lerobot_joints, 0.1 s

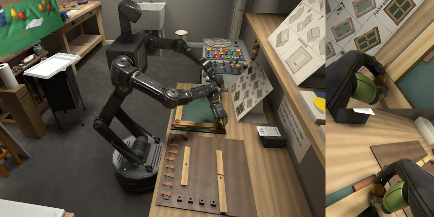R joints 70 19 -85 65 37 -89 104, 617 -177 50, 0 0 -100, 59 -81 1, 27, tips 14 27 124, 24 69 126, 6 69 125, -10 43 56, -22 42 51. L joints 68 38 -85 82 49 -51 44, 603 177 51, -1 0 -100, -98 20 1, 26, tips 15 -30 124, 24 -70 125, 6 -72 125, -10 -42 56, -22 -41 51. Torso joints 443. Base. Camera 470 -1186 926, -16 77 -61, 98 18 -3
{"right_j1.pos": 70.2, "right_j2.pos": 18.6, "right_j3.pos": -85.2, "right_j4.pos": 65.5, "right_j5.pos": 36.8, "right_j6.pos": -89.1, "right_j7.pos": 104.5, "right_grip.pos": 29, "right_thumb_x.pos": 14.2, "right_thumb_y.pos": 26.8, "right_thumb_z.pos": 124.2, "right_index_x.pos": 24.1, "right_index_y.pos": 69.0, "right_index_z.pos": 125.8, "right_middle_x.pos": 6.2, "right_middle_y.pos": 69.3, "right_middle_z.pos": 125.2, "right_ring_x.pos": -10.2, "right_ring_y.pos": 42.9, "right_ring_z.pos": 55.7, "right_little_x.pos": -21.9, "right_little_y.pos": 42.1, "right_little_z.pos": 50.9, "left_j1.pos": 68.5, "left_j2.pos": 38.1, "left_j3.pos": -84.8, "left_j4.pos": 82.2, "left_j5.pos": 48.9, "left_j6.pos": -50.7, "left_j7.pos": 44.4, "left_grip.pos": 27, "left_thumb_x.pos": 15.3, "left_thumb_y.pos": -30.1, "left_thumb_z.pos": 123.7, "left_index_x.pos": 23.5, "left_index_y.pos": -69.6, "left_index_z.pos": 125.2, "left_middle_x.pos": 5.8, "left_middle_y.pos": -71.7, "left_middle_z.pos": 124.9, "left_ring_x.pos": -10.0, "left_ring_y.pos": -41.7, "left_ring_z.pos": 56.2, "left_little_x.pos": -21.9, "left_little_y.pos": -41.3, "left_little_z.pos": 51.0, "t1.pos": 442.7, "forward.pos": 0.0, "left.pos": 0.0, "turn_left.pos": 0.0}

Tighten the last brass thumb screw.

{"right_j1.pos": 70.9, "right_j2.pos": 27.2, "right_j3.pos": -88.2, "right_j4.pos": 76.2, "right_j5.pos": 36.7, "right_j6.pos": -75.8, "right_j7.pos": 89.4, "right_grip.pos": 31, "right_thumb_x.pos": 14.6, "right_thumb_y.pos": 25.2, "right_thumb_z.pos": 124.2, "right_index_x.pos": 24.1, "right_index_y.pos": 69.9, "right_index_z.pos": 125.8, "right_middle_x.pos": 7.2, "right_middle_y.pos": 69.3, "right_middle_z.pos": 125.2, "right_ring_x.pos": -10.2, "right_ring_y.pos": 41.9, "right_ring_z.pos": 57.7, "right_little_x.pos": -21.4, "right_little_y.pos": 41.9, "right_little_z.pos": 51.4, "left_j1.pos": 66.8, "left_j2.pos": 32.9, "left_j3.pos": -82.4, "left_j4.pos": 82.7, "left_j5.pos": 36.5, "left_j6.pos": -67.7, "left_j7.pos": 71.7, "left_grip.pos": 30, "left_thumb_x.pos": 15.3, "left_thumb_y.pos": -25.1, "left_thumb_z.pos": 123.7, "left_index_x.pos": 23.6, "left_index_y.pos": -70.2, "left_index_z.pos": 125.2, "left_middle_x.pos": 5.8, "left_middle_y.pos": -69.7, "left_middle_z.pos": 124.9, "left_ring_x.pos": -10.0, "left_ring_y.pos": -40.7, "left_ring_z.pos": 60.2, "left_little_x.pos": -20.9, "left_little_y.pos": -39.3, "left_little_z.pos": 54.0, "t1.pos": 442.4, "forward.pos": 0.0, "left.pos": 0.0, "turn_left.pos": 0.0}
